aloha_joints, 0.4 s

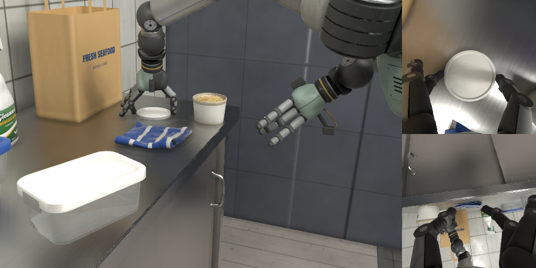R joints 58 0 -81 119 -62 -61 30, 330 261 72, 38 68 -63, -83 54 9, 50, tips 0 -34 145, 23 103 129, 0 33 147, -23 103 129. L joints 106 6 133 66 53 12 -90, 689 463 17, 33 -8 -94, -25 -97 -1, 100, tips 0 62 145, 23 -89 140, 0 -56 146, -23 -89 140. Torso joints 734. Camera -587 735 423, 89 -30 -35, -31 -95 3
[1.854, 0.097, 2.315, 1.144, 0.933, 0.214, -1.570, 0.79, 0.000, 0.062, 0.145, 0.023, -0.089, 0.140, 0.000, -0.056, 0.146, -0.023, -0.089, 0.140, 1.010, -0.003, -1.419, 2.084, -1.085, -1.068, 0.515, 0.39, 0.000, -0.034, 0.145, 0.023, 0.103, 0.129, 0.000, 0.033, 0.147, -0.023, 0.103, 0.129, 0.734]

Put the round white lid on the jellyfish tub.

[1.912, 0.093, 2.329, 1.182, 0.926, 0.252, -1.593, 0.68, 0.000, 0.055, 0.146, 0.023, -0.090, 0.140, 0.000, -0.045, 0.148, -0.023, -0.086, 0.142, 1.010, -0.002, -1.419, 2.086, -1.086, -1.069, 0.516, 0.40, 0.000, -0.035, 0.145, 0.023, 0.102, 0.129, 0.000, 0.033, 0.146, -0.023, 0.102, 0.129, 0.734]
